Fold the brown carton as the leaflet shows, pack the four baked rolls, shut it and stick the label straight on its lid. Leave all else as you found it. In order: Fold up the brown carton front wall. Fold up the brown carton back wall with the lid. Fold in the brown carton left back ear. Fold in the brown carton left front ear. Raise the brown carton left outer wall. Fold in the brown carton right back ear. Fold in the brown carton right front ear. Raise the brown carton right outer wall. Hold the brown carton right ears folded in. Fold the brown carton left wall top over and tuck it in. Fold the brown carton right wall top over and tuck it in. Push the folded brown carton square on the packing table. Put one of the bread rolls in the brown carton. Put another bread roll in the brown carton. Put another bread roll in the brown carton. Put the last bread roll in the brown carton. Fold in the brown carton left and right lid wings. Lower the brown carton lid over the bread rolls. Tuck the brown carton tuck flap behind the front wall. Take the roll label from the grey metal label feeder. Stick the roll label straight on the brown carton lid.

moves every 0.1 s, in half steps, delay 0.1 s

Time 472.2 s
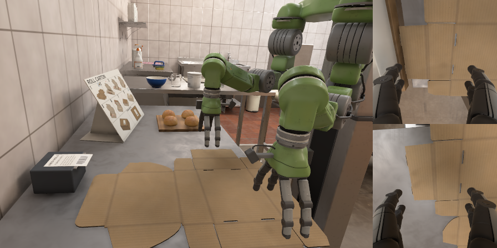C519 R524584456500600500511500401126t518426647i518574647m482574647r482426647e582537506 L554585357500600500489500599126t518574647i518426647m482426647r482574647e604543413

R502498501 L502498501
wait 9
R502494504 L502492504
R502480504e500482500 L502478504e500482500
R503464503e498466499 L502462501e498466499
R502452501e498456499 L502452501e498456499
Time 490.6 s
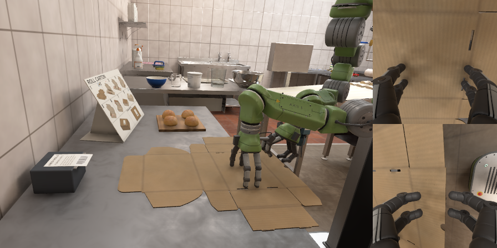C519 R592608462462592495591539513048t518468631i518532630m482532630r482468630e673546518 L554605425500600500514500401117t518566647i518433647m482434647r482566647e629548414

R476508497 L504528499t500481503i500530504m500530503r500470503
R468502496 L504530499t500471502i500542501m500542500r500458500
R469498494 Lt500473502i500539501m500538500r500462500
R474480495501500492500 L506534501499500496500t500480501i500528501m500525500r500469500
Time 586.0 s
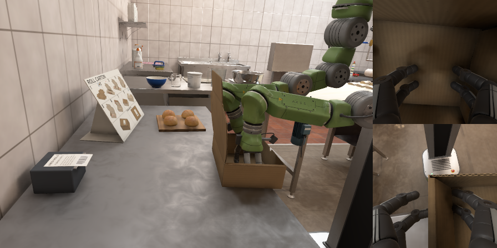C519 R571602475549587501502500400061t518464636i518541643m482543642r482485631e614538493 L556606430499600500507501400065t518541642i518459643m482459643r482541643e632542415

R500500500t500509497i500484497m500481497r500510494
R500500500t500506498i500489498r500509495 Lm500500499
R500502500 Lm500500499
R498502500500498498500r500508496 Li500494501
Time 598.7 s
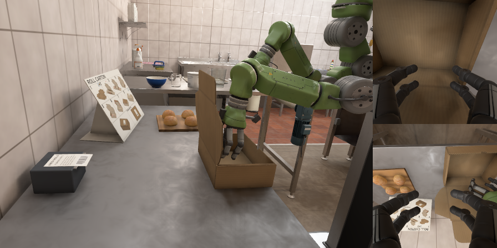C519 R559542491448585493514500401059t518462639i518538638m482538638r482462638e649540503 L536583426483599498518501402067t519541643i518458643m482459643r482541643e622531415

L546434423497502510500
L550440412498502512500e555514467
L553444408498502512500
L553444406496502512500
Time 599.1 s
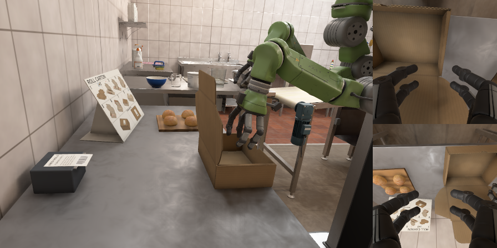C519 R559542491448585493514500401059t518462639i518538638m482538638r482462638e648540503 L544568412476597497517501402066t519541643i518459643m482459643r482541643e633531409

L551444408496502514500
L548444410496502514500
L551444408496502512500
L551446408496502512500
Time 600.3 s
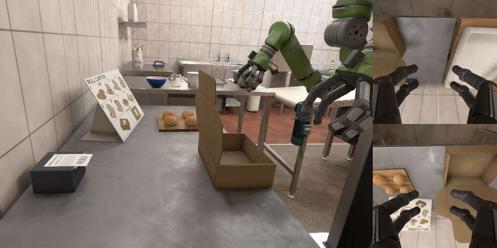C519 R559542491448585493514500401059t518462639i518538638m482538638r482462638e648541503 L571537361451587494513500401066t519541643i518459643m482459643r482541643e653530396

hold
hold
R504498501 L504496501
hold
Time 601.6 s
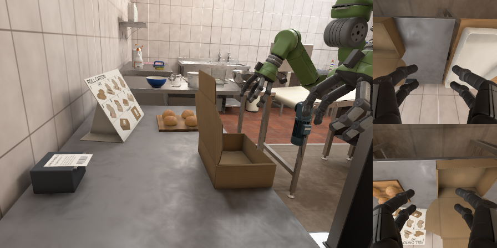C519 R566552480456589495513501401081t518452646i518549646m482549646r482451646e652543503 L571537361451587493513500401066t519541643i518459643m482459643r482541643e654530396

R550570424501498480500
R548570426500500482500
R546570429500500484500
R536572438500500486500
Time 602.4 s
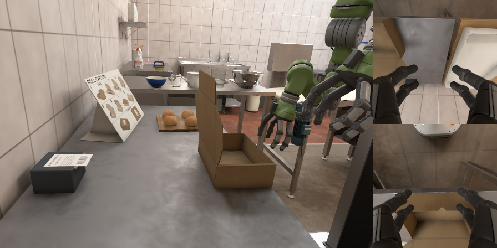C519 R582586451476597498513501401092t518446646i518554647m482554647r482446647e653551499 L571537361451587493513500401066t519541643i518459643m482459643r482541643e654530396

R493568477
R480548483
R469526490
R464508495
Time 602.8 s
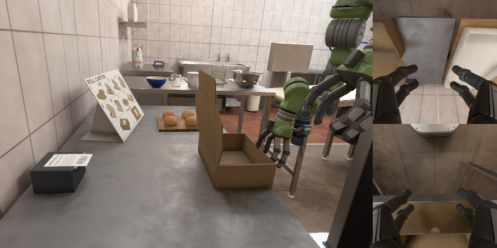C519 R579599446476597497513501401092t518446646i518554647m482554647r482446647e651556498 L571537361451587493513500401066t519541643i518459643m482459643r482541643e653531396

R464500497
R464498497
R466498498
R466498498
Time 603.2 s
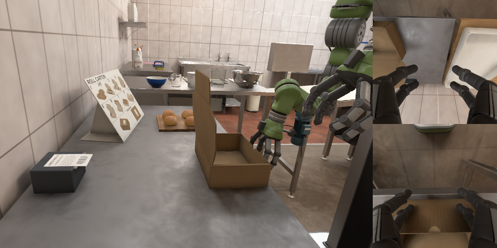C519 R571600445476597497513500401092t518446646i518554647m482554647r482446647e646556494 L571537361451587493513500401066t519541643i518459643m482459643r482541643e653531396

R466498496
R466498496
R468498498
R480498499
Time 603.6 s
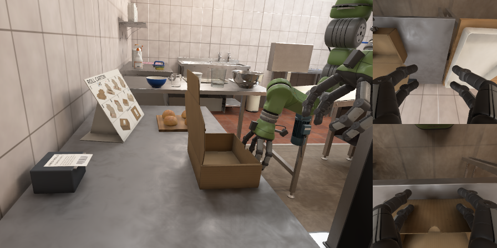C519 R565600444476597497513500401092t518446646i518554647m482554647r482446647e640555491 L571537361451587493513500401066t519541643i518459643m482459643r482541643e654531396

hold
hold
hold
R517472508
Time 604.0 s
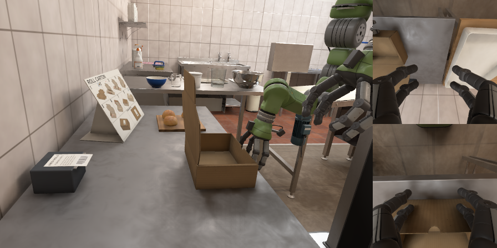C519 R562600444476597497513500401092t518446646i518554647m482554647r482446647e639554490 L571537361451587493513500401066t519541643i518459643m482459643r482541643e654531396

R528444516
R522420529
R512410544
R503424569501504496500
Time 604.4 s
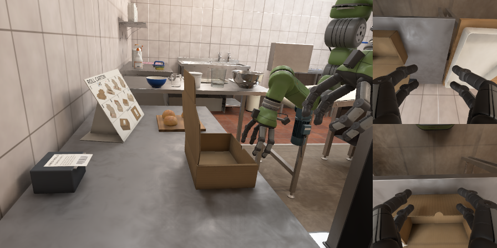C519 R566589447476597497513500401092t518446646i518554647m482554647r482446647e641552492 L571537361451587493513500401066t519541643i518459643m482459643r482541643e654531396

R500446593501506494500
R495472610501506494500
R494494618501506492500e516486532
R494506622503508492500
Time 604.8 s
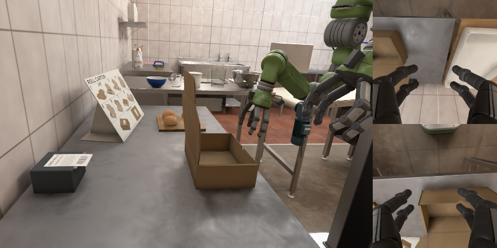C519 R565577468479598497510499401092t518446646i518554647m482554647r482446647e643548497 L571537361451587493513500401066t519541643i518459643m482459643r482541643e653531396

R492506624503508492500
R492508624501508492500 L502502500
R494506624501508494500
R494508624503508494500
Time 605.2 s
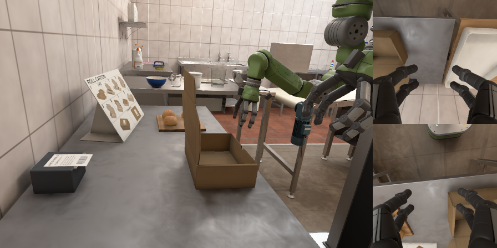C519 R564579494484599498504498400092t518446646i518554647m482554647r482446647e645546503 L571537361451587493513500401066t519541643i518459643m482459643r482541643e654530396

R494506624503508492500
R494506622503508492500
R492506624503508492500
R492506624503508494500
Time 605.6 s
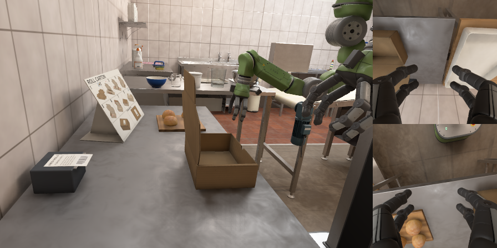C519 R562581520489599499499499400092t518446646i518554647m482554647r482446647e641544507 L571537361451587493513500401066t519541643i518459643m482459643r482541643e654530396

R495506616503508494500
R498504572
R501500526
hold
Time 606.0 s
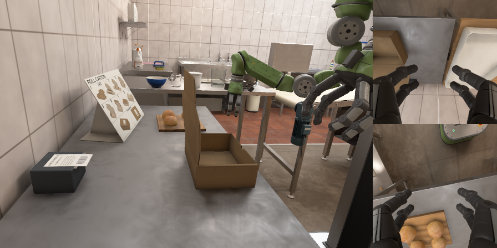C519 R561582540493600500495499400092t518446646i518554647m482554647r482446647e634542514 L571537361451587493513500401066t519541643i518459643m482459643r482541643e654530396

hold
hold
hold
hold
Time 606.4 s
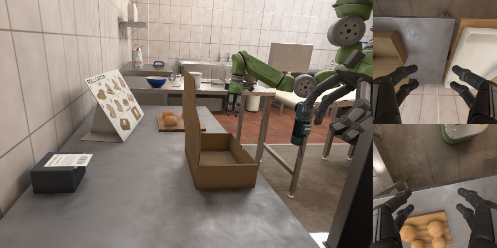C519 R561582540493600501495500400092t518446646i518554647m482554647r482446647e634542514 L571537361451587493513500401066t519541643i518459643m482459643r482541643e654530396

R500500500
hold
hold
R502498500
hold
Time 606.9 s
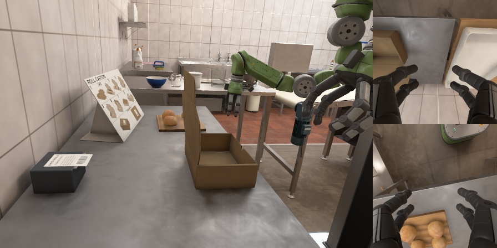C519 R560582540493600501495500400092t518446646i518554647m482554647r482446647e634542514 L571537361451587493513500401066t519541643i518459643m482459643r482541643e654530396

R502494500 L502494500
R502480500e498474500 L502480500e495488495
R502466500e500456500 L502466500e494472497
R502458500e498454500 L504460499e498462498
R502466500500500500500 L504466501e500466500
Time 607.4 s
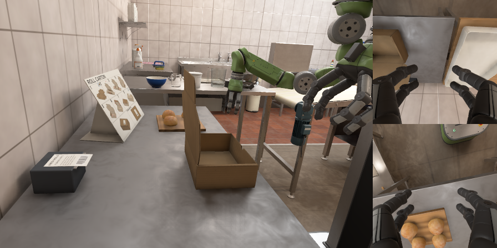C519 R560578540493600500495500400092t518446646i518554647m482554647r482446647e634537514 L571533361451587493513500401066t519541643i518459643m482459643r482541643e653527396

R502480500e498486500 L502480500e500478500
hold
hold
hold
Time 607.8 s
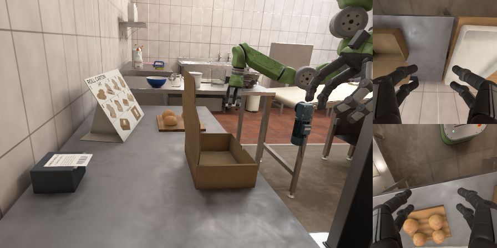C519 R561573540493600501495500400092t518446646i518554647m482554647r482446647e634533514 L571529361451587493513500401066t519541643i518459643m482459643r482541643e653522396

hold
hold
B504499500
B514498500
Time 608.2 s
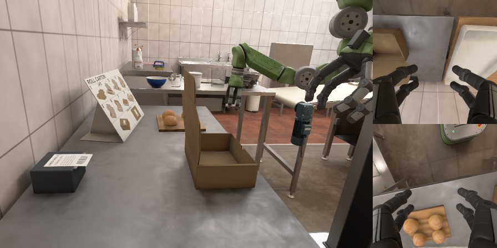C519 R560573540493600501495500400092t518446646i518554647m482554647r482446647e634533514 L571529361451587493513500401066t519541643i518459643m482459643r482541643e653522396

B527496500
B538495500
B545494501
B548493501
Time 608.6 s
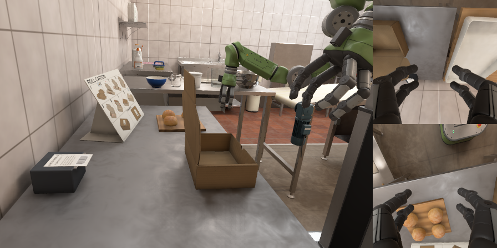C519 R552572540492600500495500400092t518446646i518554647m482554647r482446647e624533514 L563528361451587493513500401066t519541643i518459643m482459643r482541643e643522396

B548493500
B543493500
B534495500
B523497500
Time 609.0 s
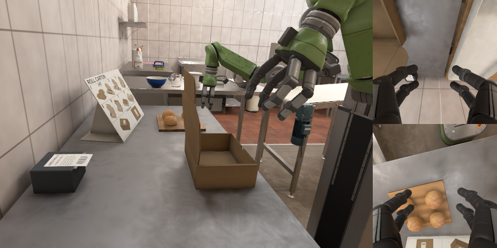C519 R527574540493600501495500400092t518446646i518554647m482554647r482446647e604533514 L538529361452587493513500401066t519541643i518459643m482459643r482541643e623522396

L512494500 B511499500
hold
hold
hold
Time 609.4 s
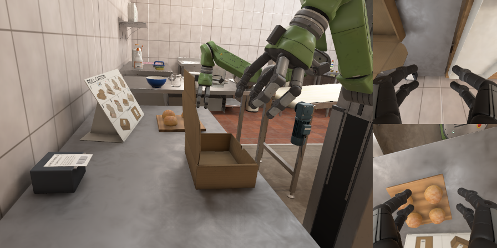C519 R523574540493600500495500400092t518446646i518554647m482554647r482446647e598533514 L534529361452587493513500401066t519541643i518459643m482459643r482541643e617522396

hold
hold
hold
hold
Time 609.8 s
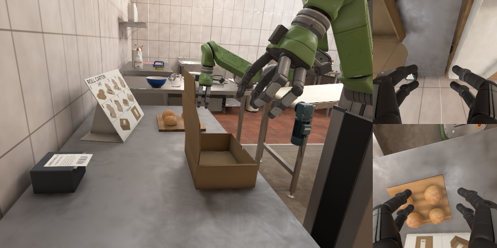C519 R524573540493600500495500400092t518446646i518554647m482554647r482446647e597533514 L535529361451587493513500401066t519541643i518459643m482459643r482541643e617522396

hold
hold
R483534504
R465564507
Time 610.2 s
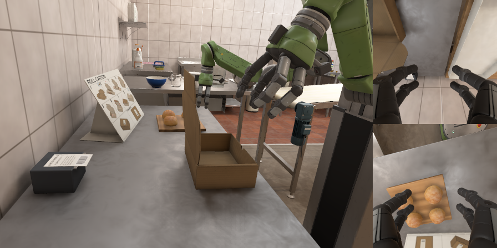C519 R524573540493600500495500400092t518446646i518554647m482554647r482446647e597533514 L535529361451587493513500401066t519541643i518459643m482459643r482541643e617522396

R471550506
R488518502
hold
hold
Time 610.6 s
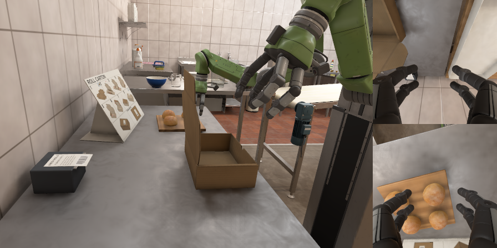C519 R518583541494600500495500400092t518446646i518554647m482554647r482446647e593536515 L534529361452587493513500401066t519541643i518459643m482459643r482541643e617522396

hold
hold
R490522501
R482542502
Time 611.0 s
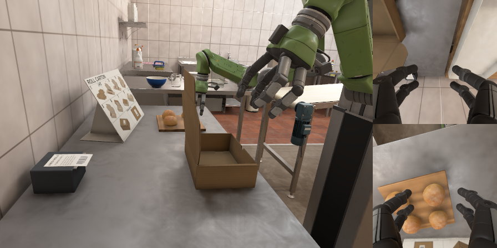C519 R519582541493600500495500400092t518446646i518554647m482554647r482446647e594537515 L535529361451587493513500401066t519541643i518459643m482459643r482541643e617522396

R484546502
R490540501
R494536499
R496532499
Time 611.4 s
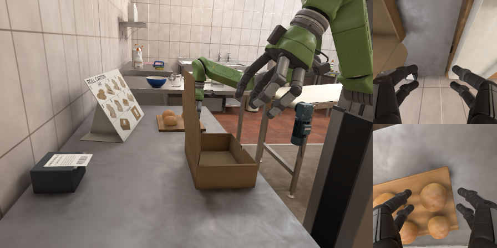C519 R515592541494600500495500400092t518446646i518554647m482554647r482446647e591539516 L534529361451587493513500401066t519541643i518459643m482459643r482541643e617522396

R496532499
R496532499
R498518502
hold
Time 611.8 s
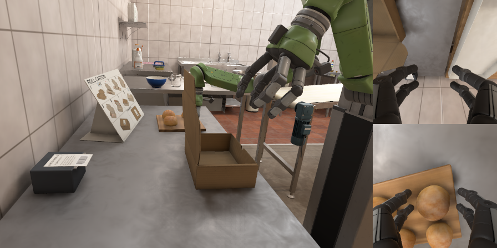C519 R513600541493600500495500400092t518446646i518554647m482554647r482446647e590542516 L535529361451587493513500401066t519541643i518459643m482459643r482541643e617522396

hold
hold
hold
Rt500513500i500491500m500490500r500510500
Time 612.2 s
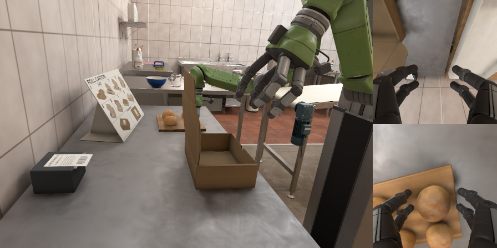C519 R513600541493600500495500400092t518446646i518554647m482554647r482446647e591542516 L535529361451587493513500401066t519541643i518459643m482459643r482541643e617522396

Rt500521500i500483500m500483500r500517500
Ri500483500m500483500r500517500
Ri500486500m500487500r500513500
hold
